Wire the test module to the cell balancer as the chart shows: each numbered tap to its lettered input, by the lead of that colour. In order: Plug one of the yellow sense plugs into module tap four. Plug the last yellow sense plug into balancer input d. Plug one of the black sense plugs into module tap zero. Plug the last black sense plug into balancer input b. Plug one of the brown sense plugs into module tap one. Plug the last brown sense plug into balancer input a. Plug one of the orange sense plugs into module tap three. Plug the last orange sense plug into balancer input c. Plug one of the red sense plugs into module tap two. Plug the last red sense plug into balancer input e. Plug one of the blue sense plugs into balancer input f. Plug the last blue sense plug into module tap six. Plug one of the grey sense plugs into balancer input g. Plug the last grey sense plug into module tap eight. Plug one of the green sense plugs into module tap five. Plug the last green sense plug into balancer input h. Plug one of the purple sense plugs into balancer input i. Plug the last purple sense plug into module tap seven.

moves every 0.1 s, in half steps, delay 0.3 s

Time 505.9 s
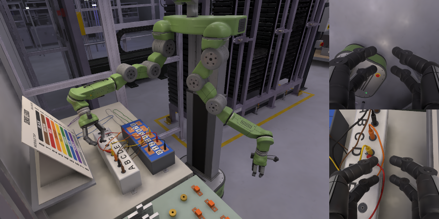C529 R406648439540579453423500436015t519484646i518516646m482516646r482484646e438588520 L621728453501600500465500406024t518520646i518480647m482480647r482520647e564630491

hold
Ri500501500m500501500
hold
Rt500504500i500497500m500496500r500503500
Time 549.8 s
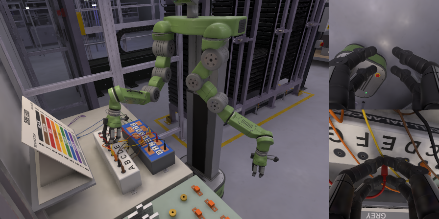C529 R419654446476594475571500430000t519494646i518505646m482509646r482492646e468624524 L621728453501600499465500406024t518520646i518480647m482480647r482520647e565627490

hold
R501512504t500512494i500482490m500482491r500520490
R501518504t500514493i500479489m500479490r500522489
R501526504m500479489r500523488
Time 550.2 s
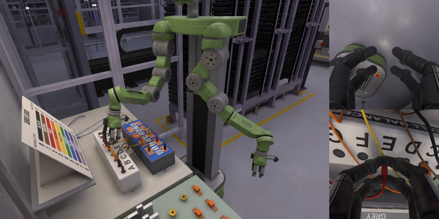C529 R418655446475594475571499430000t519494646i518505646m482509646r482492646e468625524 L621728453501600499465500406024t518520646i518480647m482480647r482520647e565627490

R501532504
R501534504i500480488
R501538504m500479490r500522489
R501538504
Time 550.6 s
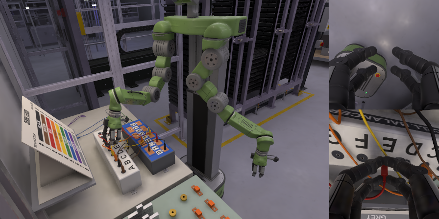C529 R418656446475593474571499429000t519494646i518504646m482509645r482492646e468625525 L621728453500600499465500406024t518520646i518480647m482480647r482520647e565627490

hold
hold
Rr500517492
hold
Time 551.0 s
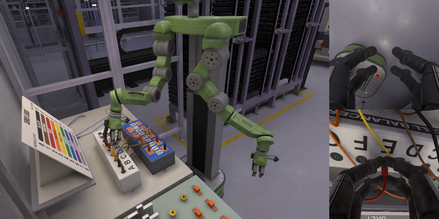C529 R418658446474593473571499429000t519494646i518504645m482505643r482497643e469626526 L621728453500600499465499406024t518520646i518480647m482480647r482520647e565627490

hold
hold
R502516506t500512494i500483491m500485493r500514494
R501510504t500503498i500495497m500495498r500503499
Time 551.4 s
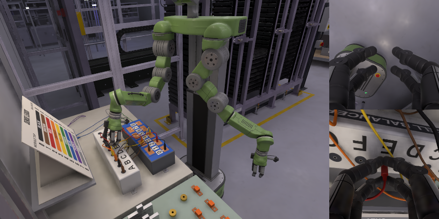C529 R418658445474593473571499429000t519494646i518504645m482506644r482496644e469626526 L621728453501600499465500406024t518520646i518480647m482480647r482520647e565627490

R502504503t500493500i500508500m500506501r500491502
R502498503t500495501i500506501m500504502r500493503
R502484503t500491501i500511501m500511502r500489502
R503470505502502499500m500512502
R502452503504514495500t500496500m500511501r500495500
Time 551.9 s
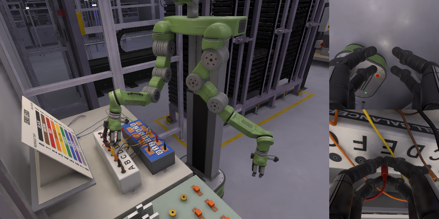C529 R418658445475593474571499430000t519492646i518506645m482507645r482494645e468626525 L621728453501600500465500406024t518520646i518480647m482480647r482520647e565628490

R499440498509530489500m500508501
R492436496515544483500m500502500
R486442497516554477500m500497500e464414445
R477448506513558474500e455414453 Le497506502
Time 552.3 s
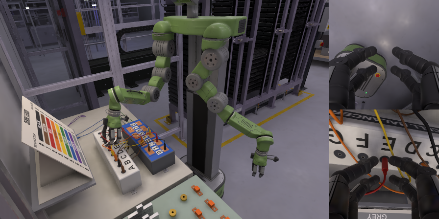C529 R419653446476594477568499427016t519484647i518516646m482518646r482484646e468623523 L621728453501600499465500406024t518520646i518480647m482480647r482520647e565627490

R472454512510560472500m500497500
R468460517507560471500
R465462519504558471500
R462466522501558470500
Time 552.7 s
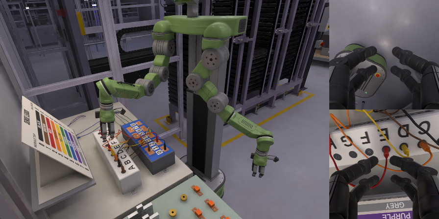C529 R416640446488599495533500406017t519484646i518517646m482518647r482483646e458602511 L621728453501600500465500406024t518520646i518480647m482480647r482520647e565628491

R458470524498558470500
R458472527494558470500
R454476529492558471500
R454482532489558474500
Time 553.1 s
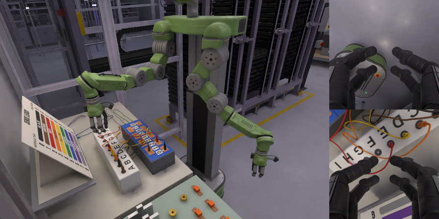C529 R409633449508600499491500400017t519484646i518517646m482517647r482483646e447585511 L621728453501600499465500406024t518520646i518480647m482480647r482520647e565628491

R451488534486558476500e459504543 Le500498500
R452496536482556478500e466528550
R450502537480556478500e471536554 Le500498500
R450508540478556479500e480538560
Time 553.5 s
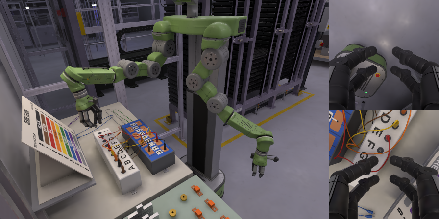C529 R401629454524596488455500411017t519484646i518517646m482517647r482483646e440579516 L621728453501600500465500406024t518520646i518480647m482480647r482520647e565628491

R448512541478556481500e489548561 Le500496500
R451518541477556484500
R449524542475556488500
R449530545474556491500
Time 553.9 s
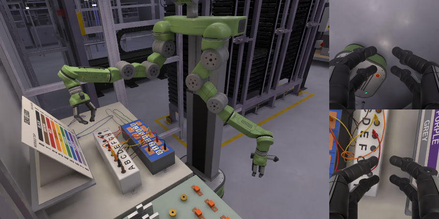C529 R390629460529589464423500436017t519484646i518517646m482517647r482483646e434585527 L621728453501600499465500406024t518520646i518480647m482480647r482520647e565628490

R447532546473554492500
R447534546471554496500
R446540549471554500500
R449544552472554502500
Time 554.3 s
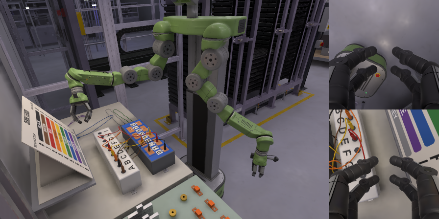C529 R379633468517578440404500472017t519484646i518517646m482517647r482483646e436598540 L621728453501600499465500406024t518520646i518480647m482480647r482520647e565628490

R448548555473554504500
R447554556473554507500
R445558557475552510500
R443564561478550510500
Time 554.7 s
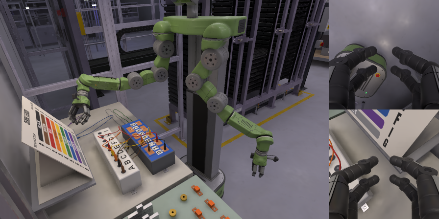C529 R365642479488562423401500515017t519484646i518517646m482517647r482483646e446616553 L621728453501600499465500406024t518520646i518480647m482480647r482520647e565628490

R439570566479546512500
R438578572485536510500
R439584574491524508500
R446578569496512505500
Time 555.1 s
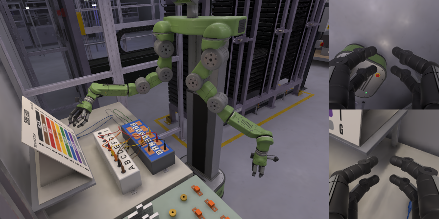C529 R354652490461549422411501546017t519484646i518517646m482517647r482483646e453625558 L621728453501600499465500406024t518520646i518480647m482480647r482520647e565628490

R456570562
R470548545
R485530527
R496512512
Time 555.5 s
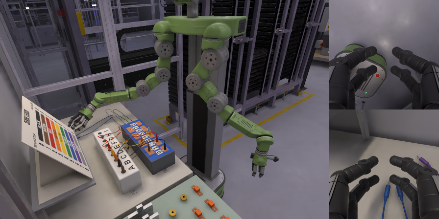C529 R340670506444540427421501561017t519484646i518517646m482517647r482483646e448629563 L621728453501600499465500406024t518520646i518480647m482480647r482520647e565628490

hold
hold
R502498499
hold
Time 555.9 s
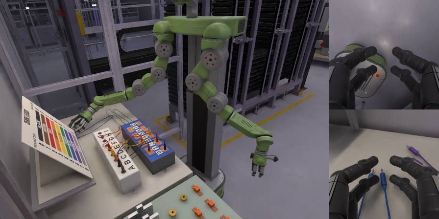C529 R336676511444540428421500561017t519484646i518517646m482517647r482483646e445629564 L621728453501600499465500406024t518520646i518480647m482480647r482520647e565628490

hold
hold
R502498499
hold
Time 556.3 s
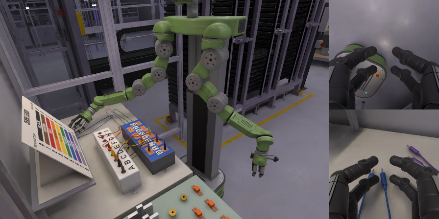C529 R336676511444541428421500561017t519484646i518517646m482517647r482483646e445629564 L621728453501600499465500406024t518520646i518480647m482480647r482520647e565628490

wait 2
R503508501
R504518502502500499500
R503528505
R502530503503500501500
R502528503
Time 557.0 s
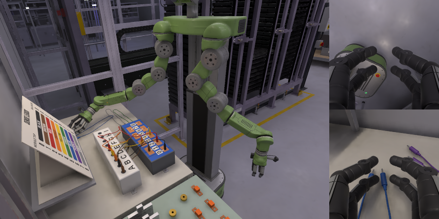C529 R336677511444541428421500561017t519484646i518517646m482517647r482483646e445629564 L621728453501600499465500406024t518520646i518480647m482480647r482520647e565628490

R501516502
R501506502
R503500501
hold
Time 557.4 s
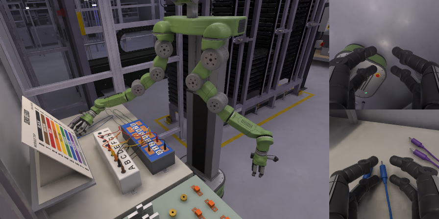C529 R336683512444542428421499561017t519484646i518517646m482517647r482483646e443629564 L621728453501600499465500406024t518520646i518480647m482480647r482520647e565628490

Rt500503500i500498500m500497500r500502500
Rt500505500i500496500m500495500r500504500
Ri500496500m500495500
Rt500505500i500496500m500495500r500505500
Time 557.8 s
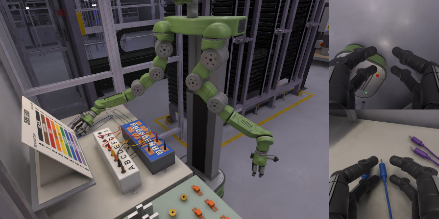C529 R337684512444542428421499561017t519484646i518517646m482517647r482484646e443629564 L621728453501600499465500406024t518520646i518480647m482480647r482520647e565628490

Rt500505500i500496500m500495500r500505500
Rt500505500i500496500m500495500r500505500
Rt500505500i500496500m500494500r500505500
Ri500495500m500499499r500501499
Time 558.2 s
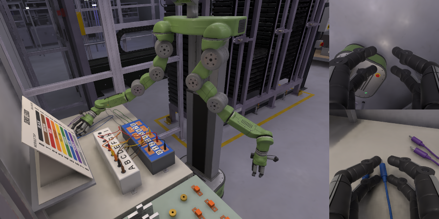C529 R337684511444542428421499561008t519489647i518513646m482512647r482487647e443629563 L621728453501600499465500406024t518520646i518480647m482480647r482520647e565628490

Ri500495500
Ri500499500m500496499r500503499
Rt500504498i500495498m500492498r500508498
hold
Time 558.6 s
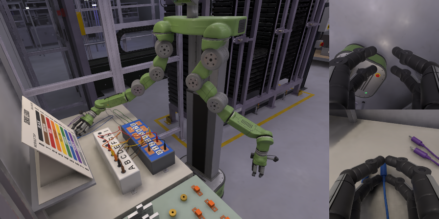C529 R337684512444542428421499561000t519495647i518509647m482509647r482489647e443629563 L621728453501600499465500406024t518520646i518480647m482480647r482520647e565628490

Ri500495497m500492497
hold
Ri500496498
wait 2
Rt500502499i500497499m500494498r500506498
Rt500497499i500500499m500499498r500502498
Rt500492500i500505500m500504499r500498499
Rt500492500i500506500m500505499r500497499
Rm500505500r500496500
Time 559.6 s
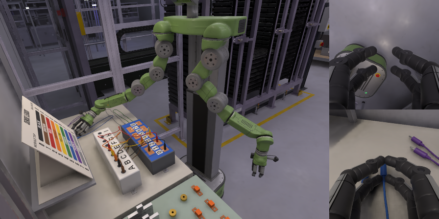C529 R337684512444542428421499561000t519495646i518508646m482508647r482489647e443629563 L621728453501600499465500406024t518520646i518480647m482480647r482520647e565628490

Rm500505500
R502500503r500496501
hold
R505500504t500504500i500496500m500497500r500503500
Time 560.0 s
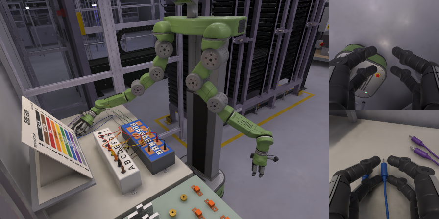C529 R337684511444542428421499561011t519487646i518513646m482513646r482488646e443629563 L621728453501600499465500406024t518520646i518480647m482480647r482520647e565628490

R504500502
Rt500504500i500495500r500504500
Rt500504500i500495500m500496500r500504500
Rt500504500i500495500m500496500r500505500
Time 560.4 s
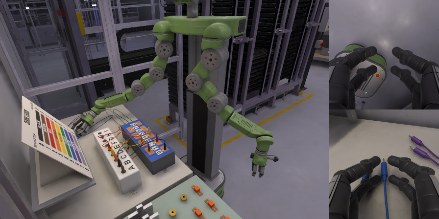C529 R337684512444542428421499561006t519489646i518512646m482513646r482487646e443630564 L621728453501600499465500406024t518520646i518480647m482480647r482520647e565628490

Rt500504500i500495500m500496500r500505500
Rt500503500m500496500r500505500
Rt500502499i500496498m500496499r500505498
Rt500503498i500495497m500496498r500505497
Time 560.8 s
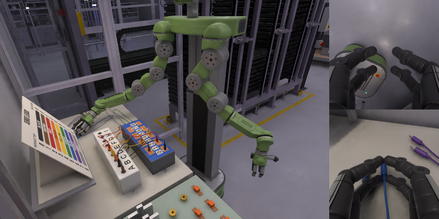C529 R337684512444542428421499561000t519493646i518507647m482510646r482490647e443630564 L621728453501600499465500406024t518520646i518480647m482480647r482520647e565628490

hold
Rt500506498i500492497m500492497r500509497
Rt500509497i500487495m500487495r500514495
Rt500510496i500485494m500486494r500515494
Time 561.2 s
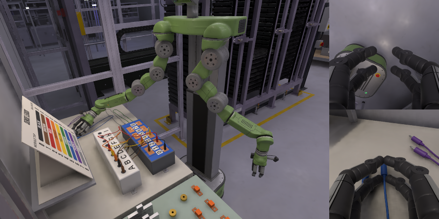C529 R337684512444542428421499561000t519494646i518506646m482509646r482490647e443630564 L621728453501600499465500406024t518520646i518480647m482480647r482520647e565628490

hold
R501500502r500515493
R503490501i500486493
R503474498
R511452488504490499500
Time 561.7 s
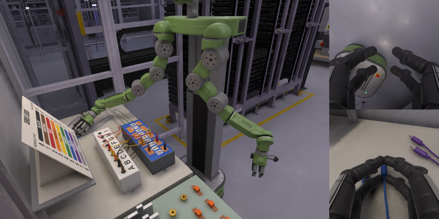C529 R337684512444542428421499561000t519495647i518506647m482508646r482491647e443630564 L621728453501600499465500406024t518520646i518480647m482480647r482520647e565628490

R521436478509476496500
R532428468516464491500
R537428465521454488500
R540432463524450489500
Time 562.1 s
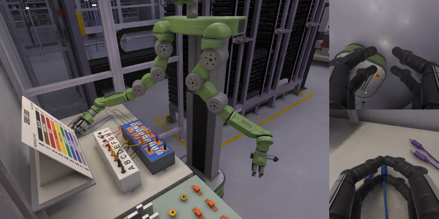C529 R338679511446543428420499559000t519495647i518506647m482509646r482491647e445629564 L621728453501600499465500406024t518520646i518480647m482480647r482520647e565628490

R542438462526446492500
R543442460527444493500
R546444461528444495500
R547448463529446497500
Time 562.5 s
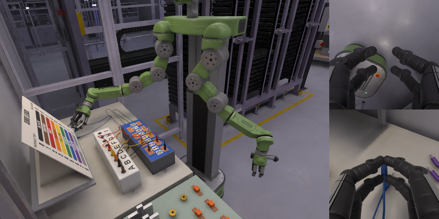C529 R346666504471556422406499534000t519495647i518506647m482509646r482491647e440621562 L621728453501600499465500406024t518520646i518480647m482480647r482520647e565628490

R549450461530446501500
R549454459528444505500
R550458460526444506500
R552462462527444508500
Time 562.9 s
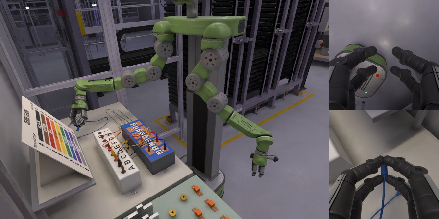C529 R355656496502571430400499496000t519495647i518506647m482509646r482491647e430608555 L621728453501600499465500406024t518520646i518480647m482480647r482520647e565628490

R553464464527444511500
R553468464525446515500
R555470464524446517500
R557474466521444520500
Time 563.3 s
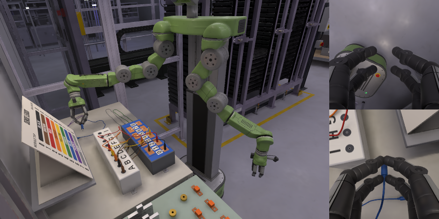C529 R366648488522584450409498458000t519495647i518506647m482509646r482491647e425595545 L621728453501600499465500406024t518520646i518480647m482480647r482520647e565628490

R555480467519446521500e531496450 Le500498500
R555484467518446522500e537510455 Le500496500
R554488470516446523500
R556494471513444525500e526506477 Le497506502
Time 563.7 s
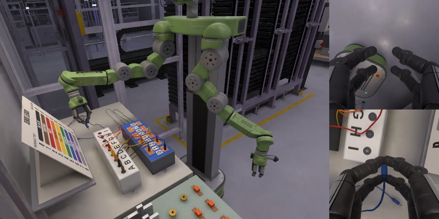C529 R377643481525593475432498426000t519495647i518506647m482509646r482491647e429589534 L621728453501600499465500406024t518520646i518480647m482480647r482520647e565628490

R556498471511446526500
R557500473508446529500
R555502474505446528500
R553502475499444527500
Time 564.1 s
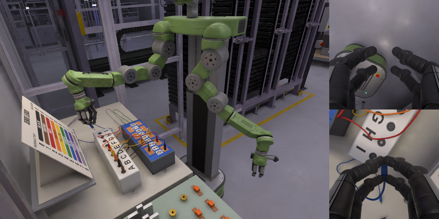C529 R387641475515599493466499406000t519495647i518506647m482509646r482491647e438592526 L621728453501600499465500406024t518520646i518480647m482480647r482520647e565628490

R552504476498444528500
R552506476495444528500
R553506475494446526500
R553506475489444527500
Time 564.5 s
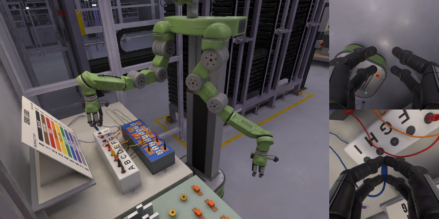C529 R398641469495600498505499400000t519495647i518506647m482509646r482491647e451601524 L621728453501600500465500406024t518520646i518480647m482480647r482520647e565628490

R554506473487444526500
R551504472486448522500
R550504473486456519500
R534510479489472512500
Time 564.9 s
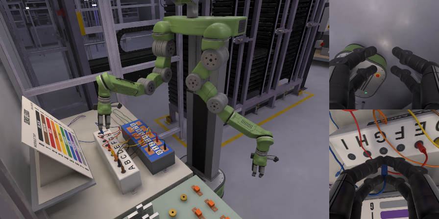C529 R408642463477597488544499410000t519495647i518506647m482509646r482491647e463615528 L621728453501600500465500406024t518520646i518480647m482480647r482520647e565628490

R518516488496486505500
R507514495
hold
hold
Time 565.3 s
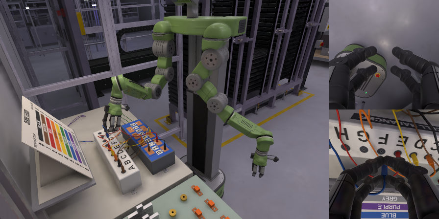C529 R418644456470591470570500429000t519495647i518506647m482509646r482491647e471625533 L621728453501600499465500406024t518520646i518480647m482480647r482520647e565628490

hold
hold
hold
R499498503
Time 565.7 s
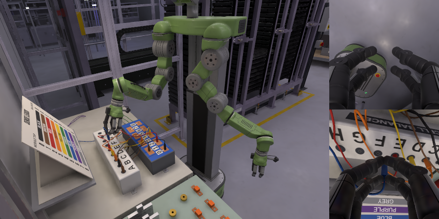C529 R419646456471591470571500430000t519495647i518506647m482509646r482491647e472625533 L621728453501600500465500406024t518520646i518480647m482480647r482520647e565628490

hold
R501498504
R501498504
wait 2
R499510503498502501500
R498522504
R499530506
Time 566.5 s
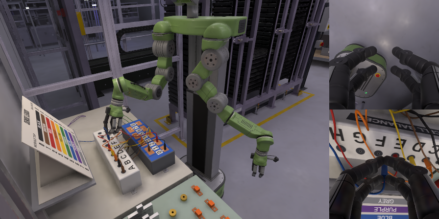C529 R419646456471591470571500430000t519495647i518506647m482509646r482491647e471625533 L621728453501600499465500406024t518520646i518480647m482480647r482520647e565628490

R498528504
R489520505
R476508507
R466500507
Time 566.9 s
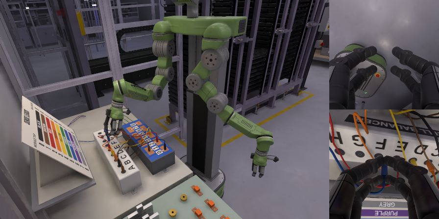C529 R418650456470591470570500429000t519495647i518506647m482509646r482491647e472627535 L621728453501600500465500406024t518520646i518480647m482480647r482520647e565628490

R470498506
R488498504
R507500503
R513500501
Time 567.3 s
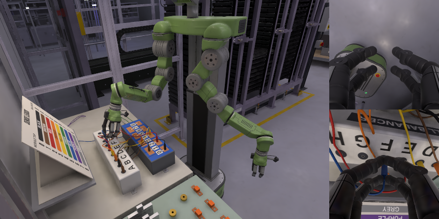C529 R413652457470591470570500429000t519495647i518506647m482509646r482491647e470627534 L621728453501600499465500406024t518520646i518480647m482480647r482520647e565628490

R511502502
R504506502
R501510502
R499512503
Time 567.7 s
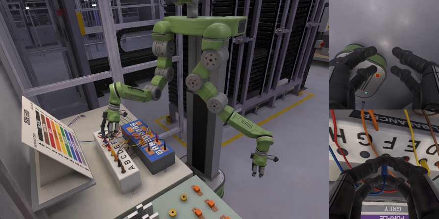C529 R413652457470591470570500429000t519495647i518506647m482509646r482491647e470627535 L621728453501600499465500406024t518520646i518480647m482480647r482520647e565628490

R499512503
hold
hold
hold
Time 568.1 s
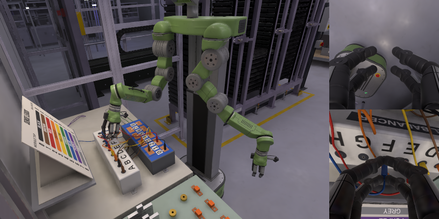C529 R414654457470590470570500429000t519495647i518506647m482508646r482491647e471628535 L621728453501600499465500406024t518520646i518480647m482480647r482520647e565628490

R501512502t500514493i500480489m500480490r500520490
R501520502t500516492i500477487m500478489r500523488
R501524504t500516491m500477488
R501526504
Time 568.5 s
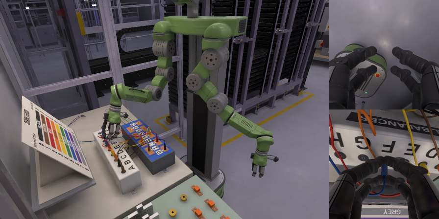C529 R414655457470590470570500429000t519495647i518506647m482508646r482492646e471628535 L621728453501600499465500406024t518520646i518480647m482480647r482520647e565628490

R501532504i500477487r500523488
R501536504
Rt500515492
R498528504
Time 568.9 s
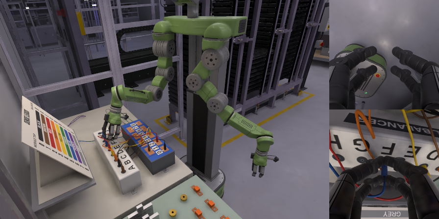C529 R414656457469590469570500429000t519495646i518506647m482508646r482492646e471629536 L621728453500600499465500406024t518520646i518480647m482480647r482520647e565628490

hold
hold
R499520503t500513493i500479489m500480490r500521490
R499512503t500503496i500491494m500491495r500510495
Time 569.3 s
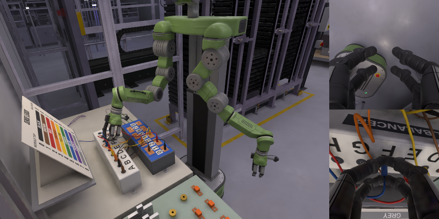C529 R414658457468589468570500429000t519495646i518506647m482508646r482492646e472630537 L622728453500600499465499406024t518520646i518480647m482480647r482520647e565628490

R499506503t500493500i500505499m500503500r500497500
R501500504t500496501i500504500m500501501r500499501
R508494512t500492501i500510501m500507501r500492501
R511488524t500489501i500513501m500512501r500487501
R504484551501508497500r500489500
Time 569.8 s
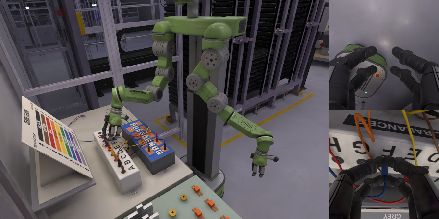C529 R414658457469590469570500429000t519493645i518506645m482509645r482491646e472630536 L621728453501600499465500406024t518520646i518480647m482480647r482520647e565628490

R489484576504518495500m500506500r500494500
R471488581508534490500m500501500r500499500
R455490572511550485500
R447492556511560480500
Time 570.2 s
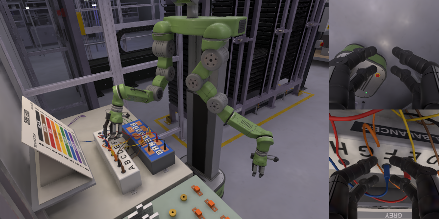C529 R415656462470591471569500428021t519481647i518518646m482519647r482481647e473630539 L621728453501600500465500406024t518520646i518480647m482480647r482520647e565628490

R445492543511564480500
R443494534508564480500
R444494531505562479500
R443494530501562480500
